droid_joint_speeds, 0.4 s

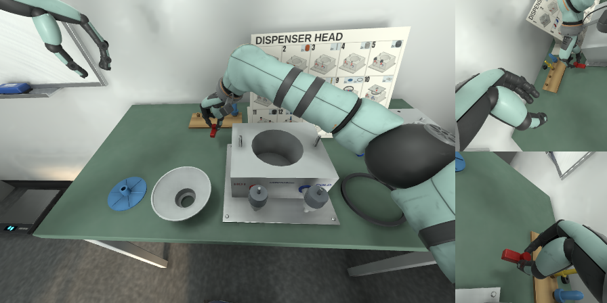R joints 107 22 -58 64 103 -77 20, 622 129 86, 1 0 -100, 43 90 0, 5, tips 13 27 104, 13 52 105, 5 38 55. L joints 103 94 -41 100 138 -105 47, 529 312 286, 0 0 -100, -91 42 0, 26, tips 12 -20 104, 21 -58 106, 5 -59 106. Torso joints 101. Base. Camera 258 17 392, 65 14 -75, 15 -99 -5

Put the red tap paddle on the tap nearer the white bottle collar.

[0.13, 0.53, 0.01, 0.91, 0.30, -0.23, 0.55, 1.00, 0.003, 0.014, -0.003, 0.001, -0.012, -0.004, 0.000, 0.000, -0.004, 0.00, 0.00, 0.00, 0.00, 0.00, 0.00, 0.00, 0.68, 0.000, 0.000, 0.000, 0.000, 0.000, 0.000, 0.000, 0.000, 0.000, 0.000, 0.000, 0.000, 0.000]
